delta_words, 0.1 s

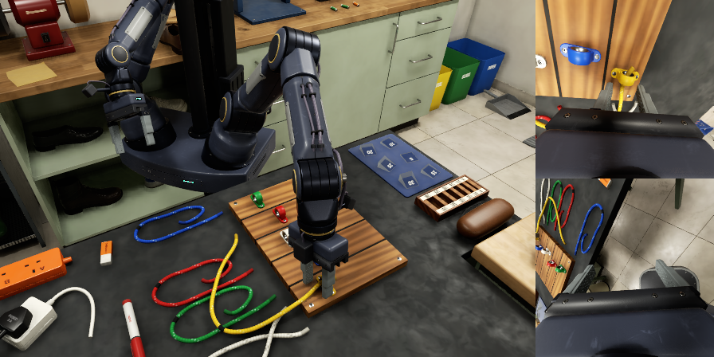R -352 602 872, 21 80 -56, -83 44 33, 110. L 87 657 478, 4 97 -22, 62 -20 -76, 42. Camera 1558, -1 64 77, 100 1 0

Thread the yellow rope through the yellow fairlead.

R right 0 L right 11 up 4 away 8 tipaway 2 cw 3 tipleft 1
